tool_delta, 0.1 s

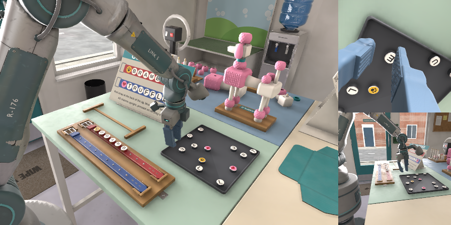R 46 483 667, 7 99 15, 47 -17 87, 28. Base. Camera 1370, 2 50 87, 100 -4 0

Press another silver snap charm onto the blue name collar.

R448535506499500490500 B500500500
